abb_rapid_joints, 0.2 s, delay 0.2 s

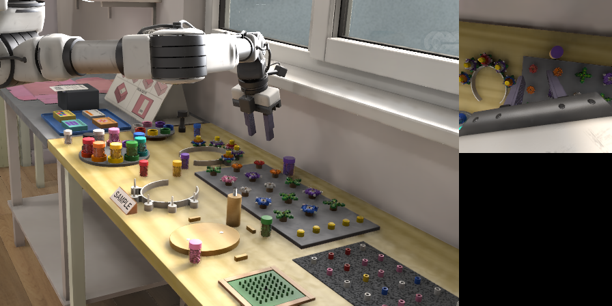R joints 48 97 -93 103 88 -69 26, 801 68 107, 27 16 -95, 51 -86 0, 44. Torso joints 573. Base. Camera 256 -1178 488, 33 89 -31, 94 -33 5
MoveAbsJ [47.8,96.7,-92.9,103.1,88.1,-69.3,26.1], vmax, fine, tool0;
g_MoveTo 44.1;
Set_torso [572.6];
Set_base [0.0,0.0,0.0];

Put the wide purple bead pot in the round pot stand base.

MoveAbsJ [46.9,94.1,-94.2,92.0,89.1,-66.9,13.4], vmax, fine, tool0;
Set_base [-0.1,0.0,0.0];
